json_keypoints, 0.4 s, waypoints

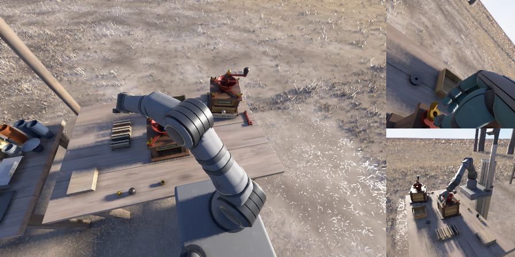R 537 271 969, 2 -3 -100, 94 -34 3, 15, tips 13 24 105, 17 52 105, 3 50 105. Base. Head -11 54. Camera 11 145 1525, 57 -12 -81, -20 -98 0
{"arm": {"points": [534.7, 275.4, 1088.7, 520.9, 277.3, 968.2, 553.8, 265.5, 969.4], "thumb": [13.3, 23.6, 104.8], "index": [17.2, 52.1, 105.1], "middle": [3.3, 50.2, 104.7]}, "base": [0.0, 0.0, 0.000], "head": [-0.200, 0.948]}

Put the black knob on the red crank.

{"arm": {"points": [458.6, 265.8, 1132.1, 429.0, 267.8, 1011.5, 492.4, 259.7, 1012.8], "thumb": [12.8, 10.5, 104.3], "index": [17.4, 67.5, 105.1], "middle": [3.3, 67.4, 104.7]}, "base": [-0.1, 0.0, 0.000], "head": [-0.200, 0.945]}
